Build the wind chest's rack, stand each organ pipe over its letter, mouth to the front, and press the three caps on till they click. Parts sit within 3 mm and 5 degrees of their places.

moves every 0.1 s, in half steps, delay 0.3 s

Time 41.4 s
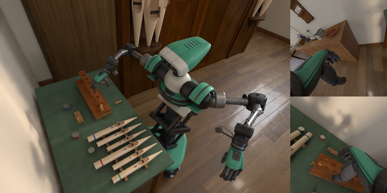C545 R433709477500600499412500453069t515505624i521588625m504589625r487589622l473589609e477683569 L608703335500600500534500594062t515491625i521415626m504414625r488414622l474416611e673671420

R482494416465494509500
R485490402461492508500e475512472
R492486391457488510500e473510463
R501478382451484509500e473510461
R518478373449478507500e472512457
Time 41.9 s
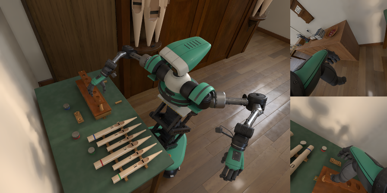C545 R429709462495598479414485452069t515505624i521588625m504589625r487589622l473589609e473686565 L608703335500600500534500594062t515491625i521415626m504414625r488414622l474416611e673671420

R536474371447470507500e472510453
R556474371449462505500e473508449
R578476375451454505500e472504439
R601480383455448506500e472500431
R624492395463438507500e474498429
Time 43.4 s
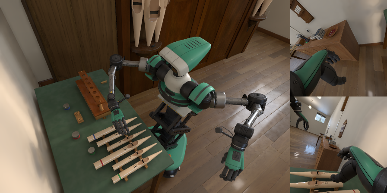C545 R486716394542576451517440422069t515505624i521588625m504589625r488589622l473589609e457681518 L608703335500600501534500594062t515491625i521415626m504414625r488414622l474416611e673671420

R474554526529484537500e509472471
R470542521525488532500
R472532517520492526500
R477520514514494519500
R485512511511496513500e503494490
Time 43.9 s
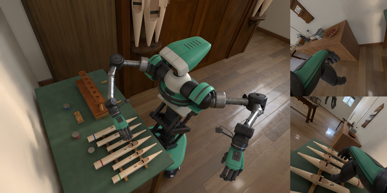C545 R484735400518597483552476418069t515505624i521588625m504589625r488589622l473589609e459673507 L608703335500600500534500594062t515491625i521415626m504414625r488414622l474416611e673670420

Re502496496
hold
hold
hold
R498500500
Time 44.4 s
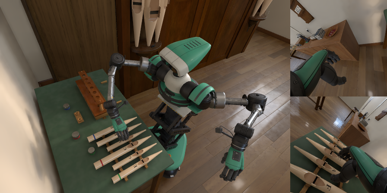C545 R478741404504600496558495419069t515505624i521588625m504589625r488589622l473589609e460669504 L608703335500600501534500594062t515491625i521415626m504414625r488414622l474416611e673671420

R498500500
hold
R500500500
hold
hold
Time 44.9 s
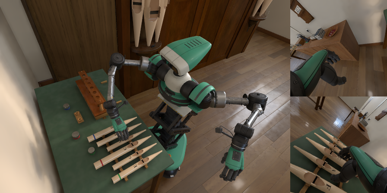C545 R478741404504600496558494419069t515505624i521588625m504589625r488589622l473589609e460669504 L608703335500600501534500594062t515491625i521415626m504414625r488414622l474416611e673670420

R500502498m500499500l500501500
R502508498500500502500t500506500i500494500m500494500r500494500l500495500
R502516498t500512500i500489500m500488500r500488500l500490500
R502522500t500512500i500488500m500488500r500488500l499489500
R500524500t500511500i500489500m500489500r500489500l499490500
R500524498t500503500i500495500m500495500r500495500l500496500
R500522498498500502500t500502500i500496500m500496500r500496500l500497500
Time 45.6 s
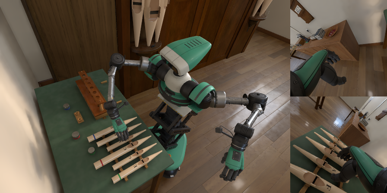C545 R478743403503600496558495419058t515510624i521583626m504583625r488583622l473584609e460669503 L608703335500600500534500594062t515491625i521415626m504414625r488414622l474416611e673670420

R502522498t500503500
R502522500t501507499i500495499
R500522498t500501500i500499500
R500522498t500501500
R500524498t500499500
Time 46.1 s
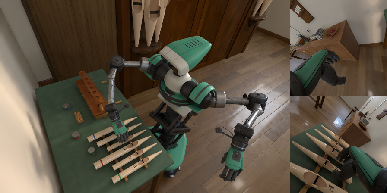C545 R478749403502600495558495419038t515519624i521572626m504572625r488573622l472575609e460672501 L608703335500600501534500594062t515491625i521415626m504414625r488414622l474416611e673670420

R500526500i500501500
R500534500
R502540500
R502534500
R500524500
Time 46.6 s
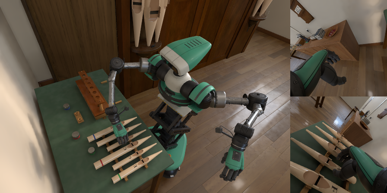C545 R478755402502600495558495419034t515522624i521571625m504572625r488572622l472574609e460676500 L608703335500600501534500594062t515491625i521415626m504414625r488414622l474416611e673670420

R500512500498500502500
hold
R502500500500500500500
R500500500m500502500
hold
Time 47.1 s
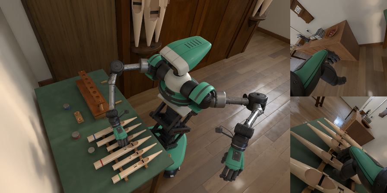C545 R478763402502600495558495419034t515522624i521571625m504570625r488572622l472574609e460680498 L608703335500600500534500594062t515491625i521415626m504414625r488414622l474416611e673670420

Rt500502500i500497500m500499500r500497500l500497500
Rt500504500i500495500m500496501r500495500l500495500
Ri500495500r500495500l500495500
Rt500504500i500495500m500496500r500495500l500495500
Rt500503500i500498500m500496500r500496500l500496500
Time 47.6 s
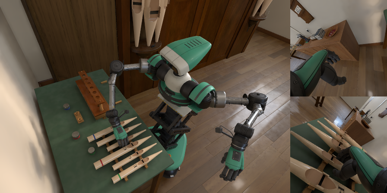C545 R478763402502600494558494419033t515522624i521571625m504570625r488572622l472574609e460680499 L608703335500600500534500594062t515491625i521415626m504414625r488414622l474416611e673670420

Rt500505499i500496499m500498499r500495500l500494500
Rt501519494i499489497m500495498r500497499
Rt503532487i499482494m500491496r500495498
R500494500t504534485i499481493m500490496r501494498
R500474500t504533486i499480493m500489496r501494498l501498500
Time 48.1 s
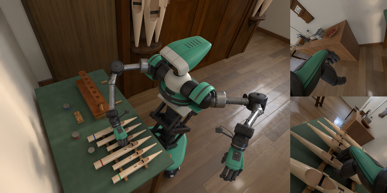C545 R478763402502600495558495419025t515526624i521566626m504566626r487565622l472566609e460680498 L608703335500600501534500594062t515491625i521415626m504414625r488414622l474416611e673670420

R500448502t503532487
R498424502t502529488i500481493m501490496r500495498
R493410505498500502500t500526490i501483494m501492497r500497499
R480408520495496506500t500523492i500485496m501493498r500498500
R462412539491494511500t499521493i499487496m500494498r500498500
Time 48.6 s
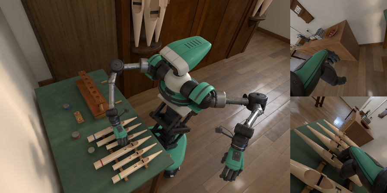C545 R478758402502600495558495419021t517529624i520566625m503565625r488563621l473562609e460677500 L608703335500600501534500594062t515491625i521415626m504414625r488414622l474416611e673670420

R440416559484490517500t499519494
R427416574480488520500t498517495i500488496m500494498
R420418581478486522500t499516495i500489497m500495498
R418418583478484524500
R418420583480484524500
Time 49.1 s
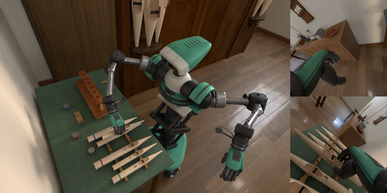C545 R471735410494599487562494422022t516528624i520566625m504565625r487564622l473561609e459667514 L608703335500600501534500594062t515491625i521415626m504414625r488414622l474416611e673670420

R418418581480486524500t499519494i500488497m501494498
R416418581478486524500t500521493i500487496r500497499
R416420585478486524500t500522493
R415424589478488524500
R417428593478490524500t499521493
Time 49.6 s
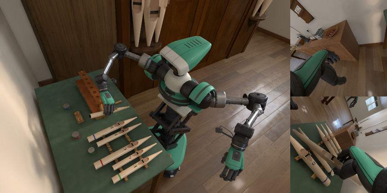C545 R449714430477591466572493431022t516528624i521565625m504565625r487564622l473561609e462669541 L608703335499600501534500594062t515491625i521415626m504414625r488414622l474416611e673670420

R421436597478494524500
R422442603477496526500
R423448609477500526500
R427454614477504526500
R431462618477506526500
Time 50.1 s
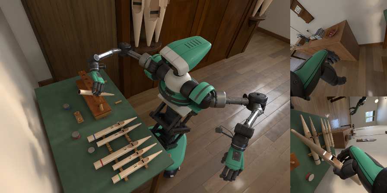C545 R427694453462575446580497440022t516528624i521565625m504565625r487564622l473561609e469676559 L608703335500600501534500594062t515491625i521415626m504414625r488414622l474416611e673670420

R435470620477508528500e537536538
R438476623477512526500t499520494i500488497e537540534
R440480625477514526500e534540527
R440480627477514526500e530532521
R442484625476514524500i499489496r501497499e523524516
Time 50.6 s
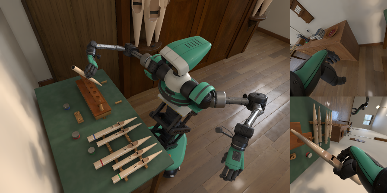C545 R409682483445551434578503437022t516528624i521565625m504565625r487564622l473561609e479684571 L608703335500600500534500594062t515491625i521415626m504414625r488414622l474416611e673670420

R444486623476514524500t499519494m500495498e515518509
R445490619478516524500t499518495i499490497
R448486608480514522500
R455488594482512518500t499521494i500488497
R463498577487510515500
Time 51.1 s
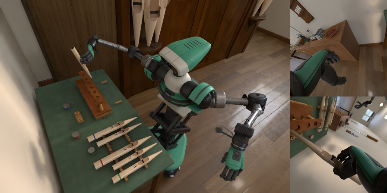C545 R393676516428523434568505427022t515527624i521565625m504565625r488564622l473561609e485692576 L608703335500600500534500594062t515491625i521415626m504414625r488414622l474416611e673671420

R473512558489508513500
R483528535493506507500
R490536519496504504500t499519494i499490497
R495532508
R500524502t499517495
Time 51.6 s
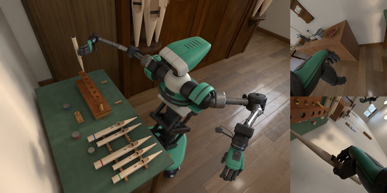C545 R382675540420501440560504420022t515527624i522565626m504565625r488564622l473561609e484690575 L608703335500600500534500594062t515491625i521415626m504414625r488414622l474416611e673671420

R502514498
hold
hold
hold
hold
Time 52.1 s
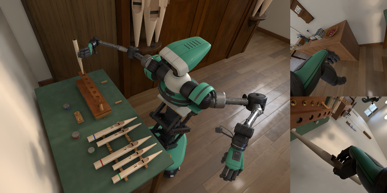C545 R381682542419498441559504419023t515527624i521565626m504565625r488564622l473561609e485692576 L608703335500600500534500594062t515491625i521415626m504414625r488414622l474416611e673671420

hold
R502496500
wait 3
R500516504502502502500
R499534508504506502500e512522505
R501550508
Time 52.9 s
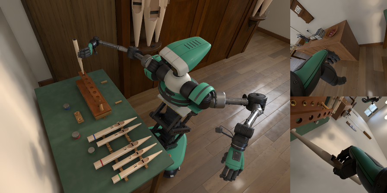C545 R381682542419498441559504419023t515527624i521565626m504565625r488564622l473561609e485692576 L608703335500600500534500594062t515491625i521415626m504414625r488414622l474416611e673671420

R502558504500502502500
R502570502
R500572500
R500566500
R500552500
